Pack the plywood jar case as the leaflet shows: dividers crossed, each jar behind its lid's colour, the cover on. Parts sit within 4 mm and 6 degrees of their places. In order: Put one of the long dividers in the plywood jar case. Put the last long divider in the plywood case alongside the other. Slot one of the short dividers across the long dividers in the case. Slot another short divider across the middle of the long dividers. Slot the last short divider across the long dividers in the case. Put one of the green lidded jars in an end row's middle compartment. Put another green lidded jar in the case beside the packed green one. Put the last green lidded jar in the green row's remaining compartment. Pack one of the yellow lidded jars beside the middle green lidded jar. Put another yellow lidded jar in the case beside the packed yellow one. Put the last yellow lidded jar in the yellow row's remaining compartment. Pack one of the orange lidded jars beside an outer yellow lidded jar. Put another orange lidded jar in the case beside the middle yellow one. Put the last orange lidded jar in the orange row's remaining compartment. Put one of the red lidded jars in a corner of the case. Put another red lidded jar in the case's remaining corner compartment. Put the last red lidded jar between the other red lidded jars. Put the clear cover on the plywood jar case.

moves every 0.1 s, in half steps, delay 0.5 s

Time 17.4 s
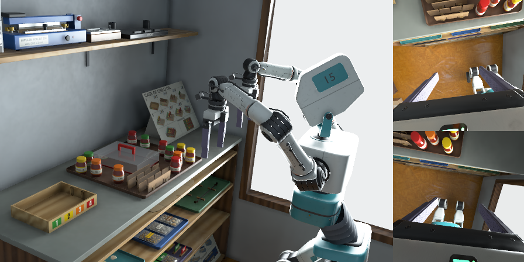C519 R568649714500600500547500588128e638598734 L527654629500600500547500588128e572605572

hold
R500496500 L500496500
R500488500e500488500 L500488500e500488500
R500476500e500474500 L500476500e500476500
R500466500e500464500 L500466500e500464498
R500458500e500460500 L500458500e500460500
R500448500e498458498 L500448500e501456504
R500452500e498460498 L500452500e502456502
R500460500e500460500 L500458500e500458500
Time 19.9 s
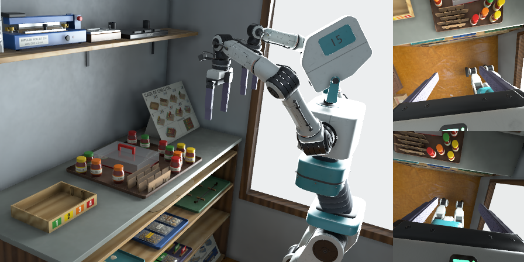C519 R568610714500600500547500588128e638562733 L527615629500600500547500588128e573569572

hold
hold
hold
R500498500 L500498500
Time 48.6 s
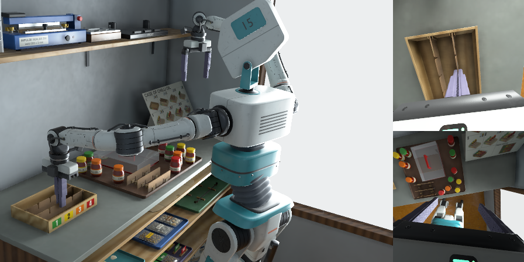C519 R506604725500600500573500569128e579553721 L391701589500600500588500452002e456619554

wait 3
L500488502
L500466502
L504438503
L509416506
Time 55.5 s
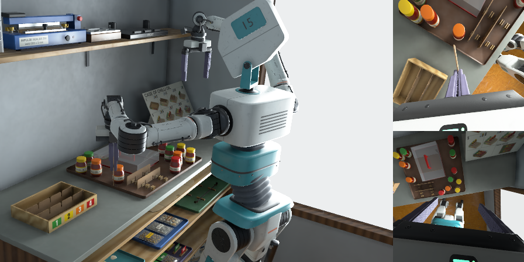C519 R506604725500600500573500569128e580553722 L430677622500600504598499522002e459615550

L419500438501462504500
L421500438501462504500
L421500440500464502500
L420502442500464502500
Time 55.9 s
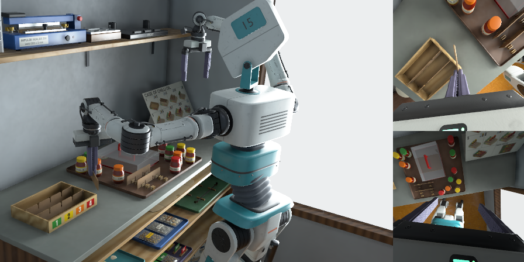C519 R506604725500600500573500569128e580553721 L412677608499600504588499548002e461614548

L424508445499466504500
L442524457499474504500
L463538474499482504500
L480544488
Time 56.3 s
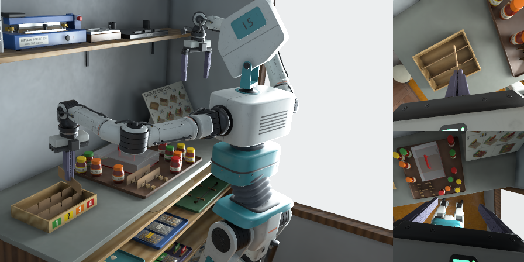C519 R506604725500600500573500569128e580553721 L397677596497600505573499569002e460615550

L493540496
L498524502500500500500
hold
L502500502
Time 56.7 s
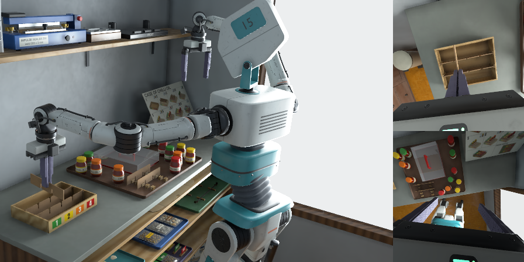C519 R506604725500600500573500569128e580553721 L380679583495600504551499586002e454618557

hold
hold
L505508497
L509514494
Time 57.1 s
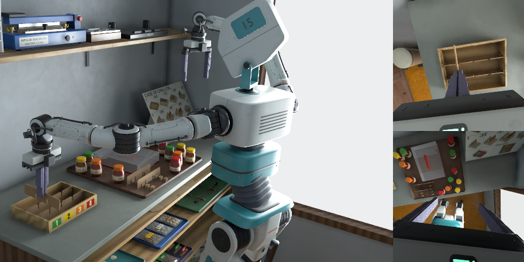C519 R506604725500600500573500569128e580553721 L377687581494600504548500588002e453619558

L508516493
L503514496
L504514499
L507512497
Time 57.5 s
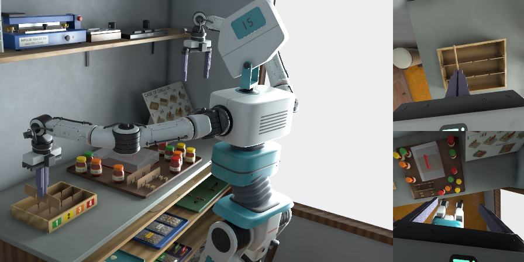C519 R506604725500600500573500569128e580553721 L377687581494600504548500588002e453619558

L505512497498500498500
L500514498497500495500
L498518502495500493500
L495518503494500491500
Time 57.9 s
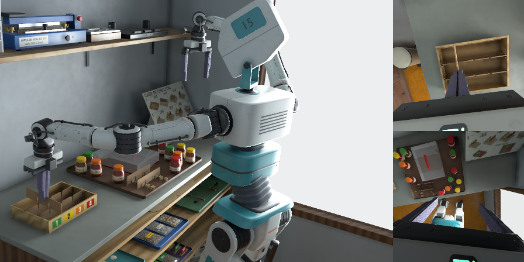C519 R506604725500600500573500569128e579553721 L378690580494600504548500588002e454619556

L497522504
L500526502
L500528498
L500526500
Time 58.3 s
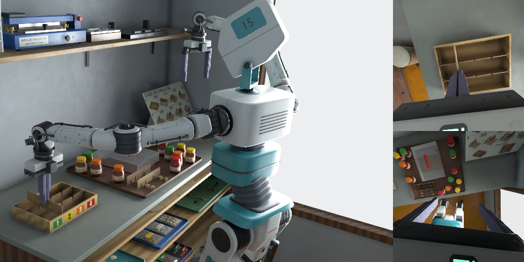C519 R506604725500600500573500569128e580553721 L379693580496600503548500588002e454620557

hold
L500506500
hold
hold
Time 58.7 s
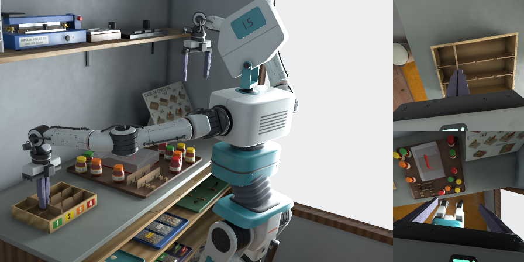C519 R506604725500600500573500569128e580553721 L379698580500600500548500588002e451622562

L500506500500500500514
hold
hold
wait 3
L500486500
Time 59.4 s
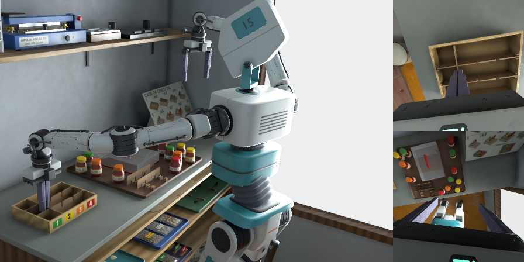C519 R506604725500600500573500569128e580553722 L379701580500600500548500588002e451623562

L500464500
L502438502
L505416507500502500500
L520416521500512500500
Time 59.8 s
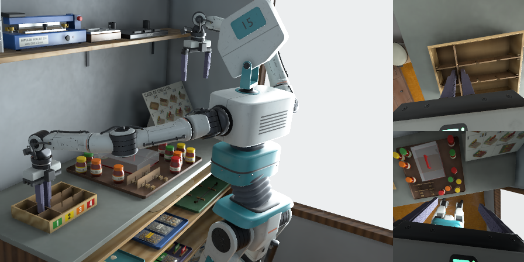C519 R506604725500600500573500569128e579553721 L379702580500600500548500588016e451623562

L544436542500524500500
L561464558500532498500
L568486565500536498500
L570500568500536498500
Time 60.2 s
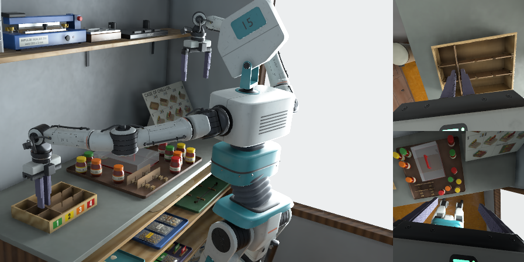C519 R506604725500600500573500569128e579553721 L379694580500600500548500588016e451622561

L570502568500536498500
L570502568500538498500
L571502568500538498500
L571502568500536498500
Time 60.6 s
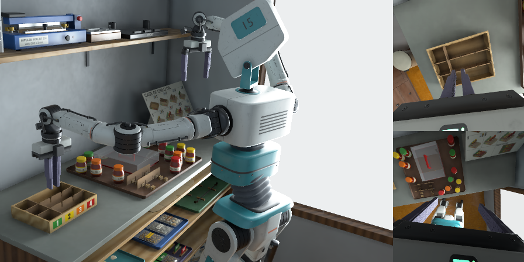C519 R506604725500600500573500569128e579553721 L387680588499600500561501579016e455618556

L570502568502536498500
L570502568503538496500
L570500568501538496500
L570500568500536498500
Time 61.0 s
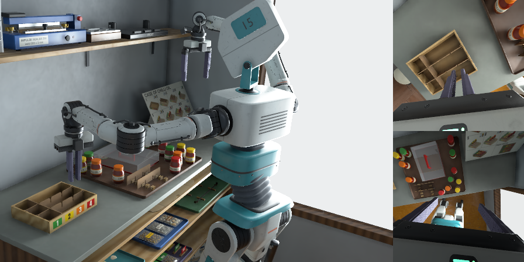C519 R506604725500600500573500569128e579553721 L402680603499600499580501560016e458616552

L570502568500536500500
L570500566500536498500e474512535
L568500567500536498500e472510543
L568500567500538498500
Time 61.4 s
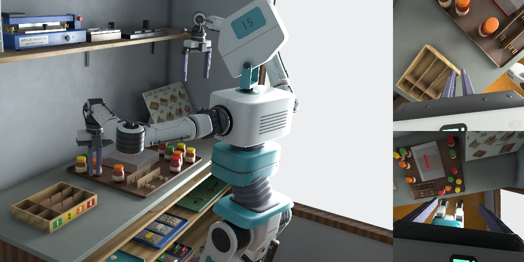C519 R506604725500600500573500569128e579553721 L417680618499600500594501535016e457617553

L570502566500538498500
L568500567500536500500
L568500567500536500500
L568502565502536498500
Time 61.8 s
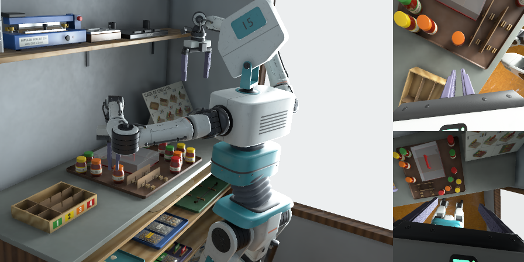C519 R506604725500600500573500569128e579553721 L431680630499600500599501511016e452620560

L564506563502534498500
L552520552500528500500
L538536535500520500500
L521544519500510498500e499516514
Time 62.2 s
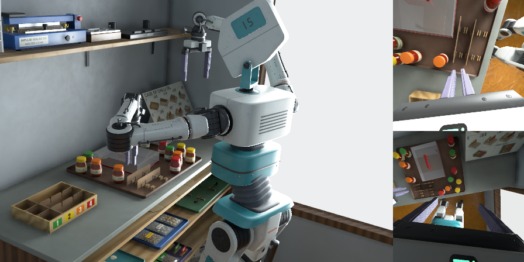C519 R506604725500600500573500569128e580553721 L448680647499600499598500479016e445624573

L509544508e500510498
L502532502
L500514500
hold
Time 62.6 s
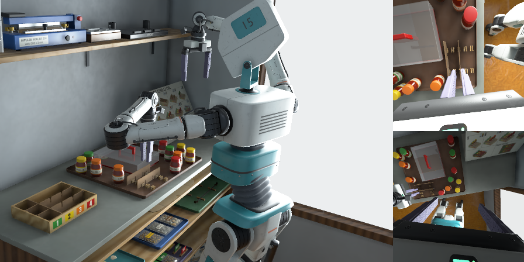C519 R506604725500600500573500569128e579553721 L460681659499600500591501458016e441629589

hold
L498514498500502500500
L496528497500504500500
L496538497
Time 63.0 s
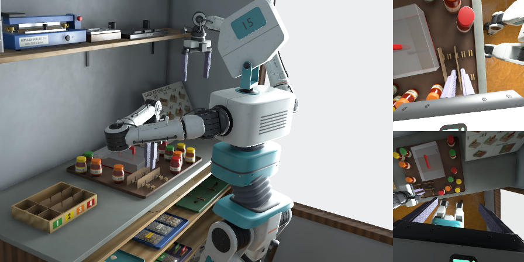C519 R506604725500600500573500569128e579553721 L464691663500600500588500452016e442631592

L500540500
L500532500
L500522500
hold
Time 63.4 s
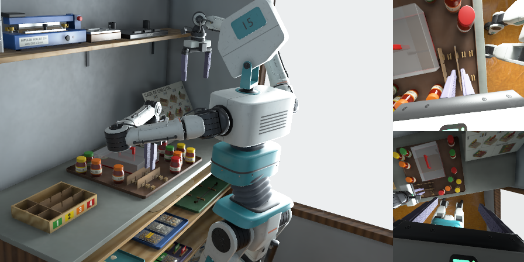C519 R506604725500600500573500569128e579553721 L464691663500600500587500452016e442632591

hold
L500500502
L500500502500500500484
hold
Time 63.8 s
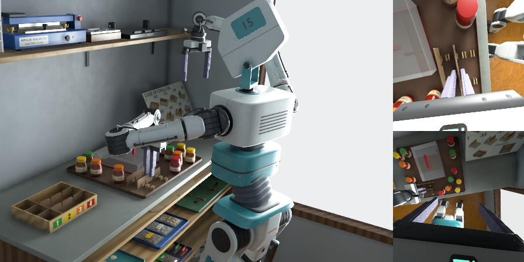C519 R506604725500600500573500569128e579553721 L464700662500600500587500450016e442635590

hold
hold
hold
hold
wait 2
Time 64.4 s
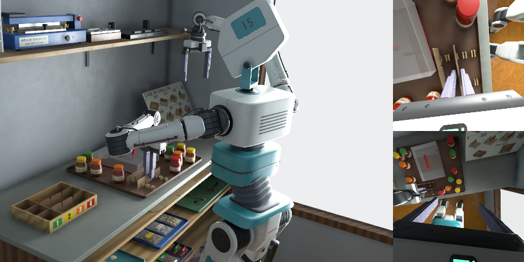C519 R506604725500600500573500569128e579553721 L463702662500600500587500450016e443635590

L500476500
L500450500
L498424498
L493408494500498500500
L476416479500486500500
L457436460500474500500
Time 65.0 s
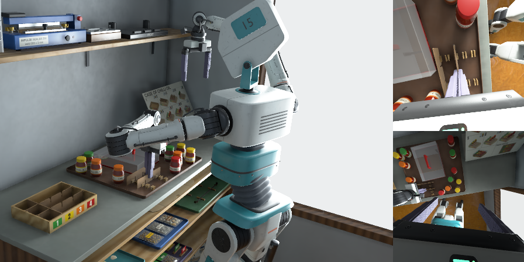C519 R506604725500600500573500569128e579553721 L464701662500600500587500450002e443635591

L443464449500466498500
L436488446500464498500
L434498445500464500500
L436500446502462500500
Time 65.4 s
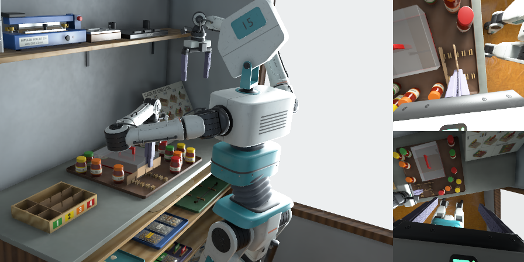C519 R506604725500600500573500569128e579553721 L463686662500600500587500451002e441630591

L436500444502462500500
L436500444502464500500
L436500444500464502500
L434500445500462502500
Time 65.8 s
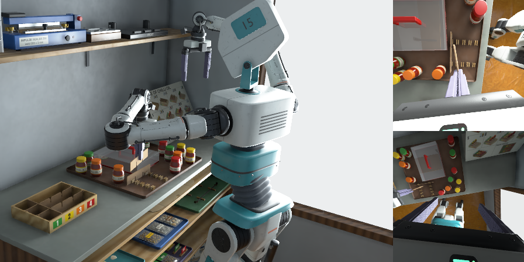C519 R506604725500600500573500569128e580553721 L451677652501600501596499472002e444625578

L434500445502462502500
L436500444502464500500
L436500444502464500500
L434500443500462502500
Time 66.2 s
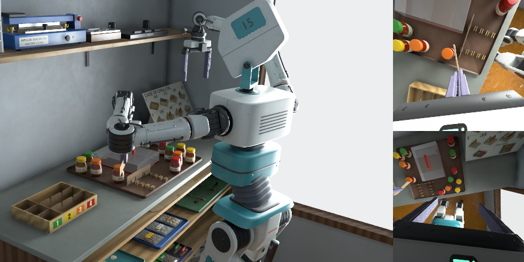C519 R506604725500600500573500569128e580553722 L437677640501600503600499500002e449621565

L434500445500462502500
L436500446500464502500
L436500444502464502500
L436500444502464502500
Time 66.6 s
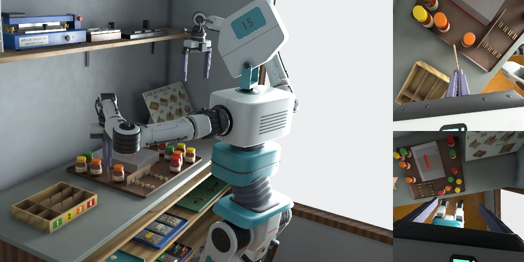C519 R506604725500600500573500569128e580553722 L425677629499600504597500525002e454618557

L434500443500462502500
L434500445500462502500
L438504446500464502500
L441508449499466504500
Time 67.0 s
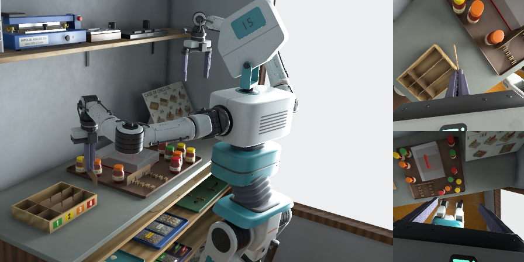C519 R506604725500600500573500569128e580553721 L409677615498600504584499554002e456617554

L453524460499474504500
L469538473500482502500
L484544488
L495540497500498502500
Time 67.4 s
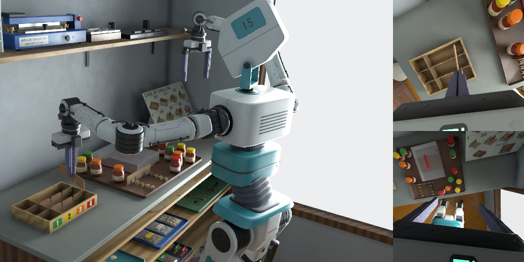C519 R506604725500600500573500569128e580553721 L395677603497600504565499576002e456617554

L498524500
hold
hold
hold
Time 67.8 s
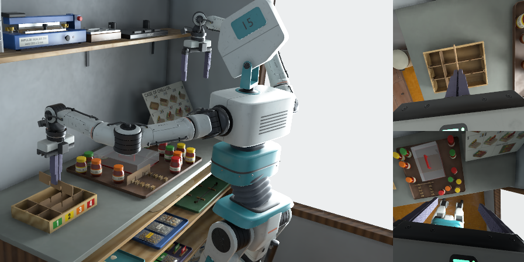C519 R506604725500600500573500569128e580553721 L385682594495600503549500587002e454619556

L503498496500498500500
L504500493
L506506493500498500500
L509514496
L507516497
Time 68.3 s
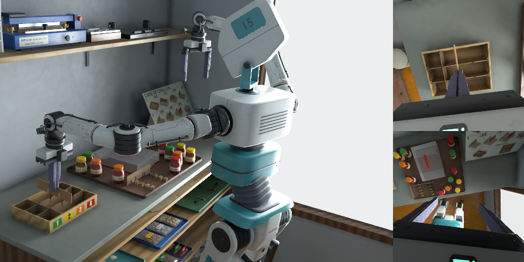C519 R506604725500600500573500569128e579553721 L384687594494600503548500588002e454619556

L505516497
L505514497
L507510497
L504512499498500498500
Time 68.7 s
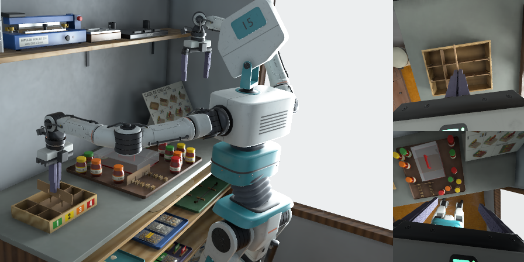C519 R506604725500600500573500569128e579553721 L385688592494600503546500589002e455619555

L502516500497500493500
L498518502496500491500
L496518501496500491500
L498522502497500495500
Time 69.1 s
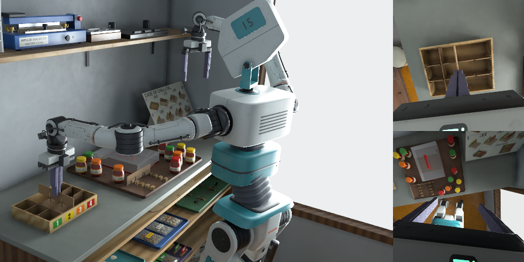C519 R506604725500600500573500569128e579553721 L386691592493600503547500589002e456618554

L498526502e492500507
L500528500
L500524500
L500516500
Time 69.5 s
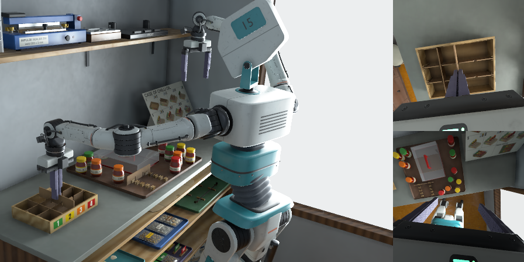C519 R506604725500600500573500569128e579553721 L386695592499600501547500588002e454620557

hold
hold
L500504500
L500504500500500500514
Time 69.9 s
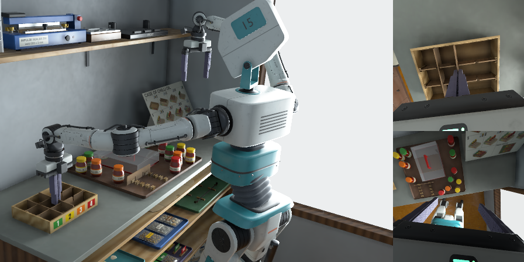C519 R506604725500600500573500569128e580553721 L386700592500600500547500589002e453621559

hold
hold
hold
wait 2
L500496500
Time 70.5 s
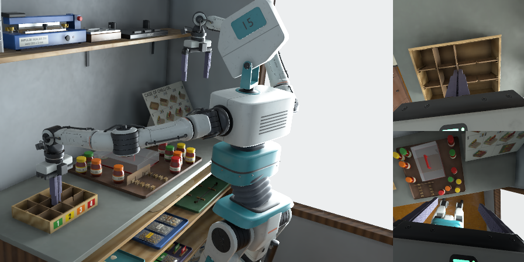C519 R506604725500600500573500569128e579553721 L386701592500600500547500589002e452622559

L500476500
L500452500
L503426505500502500500
L510412512500508500500
L526426530500518500500
